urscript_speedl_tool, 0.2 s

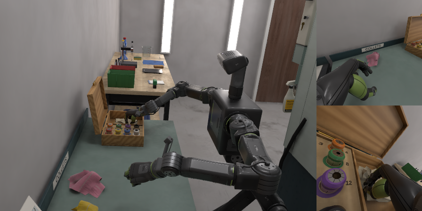R -141 757 1650, -24 96 14, -82 -28 50, 0, tips 15 38 125, 24 49 125, 6 51 125, -10 40 60, -21 39 54. L -28 647 936, -1 82 57, 100 6 -6, 39, tips 15 -20 124, 23 -74 125, 6 -74 125, -10 -40 66, -21 -39 60. Base. Camera 792, 2 35 94, 100 -7 0

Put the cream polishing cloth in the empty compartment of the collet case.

speedl(in_tool([0.002, 0.006, 0.001, 0.00, 0.00, 0.00]), a=5) # right
rq_move(255) # right
set_thumb([0.000, 0.000, 0.000]) # right
set_index([0.000, 0.000, 0.000]) # right
set_middle([0.000, 0.000, 0.000]) # right
set_ring([0.000, 0.002, -0.009]) # right
set_little([-0.002, 0.005, -0.007]) # right
speedl(in_tool([0.000, 0.000, 0.000, 0.00, 0.00, 0.00]), a=5) # left
rq_move(149) # left
set_thumb([0.000, 0.000, 0.000]) # left
set_index([0.000, 0.000, 0.000]) # left
set_middle([0.000, 0.000, 0.000]) # left
set_ring([0.000, 0.000, 0.000]) # left
set_little([0.000, 0.000, 0.000]) # left
set_base([0.000, 0.000, 0.00])
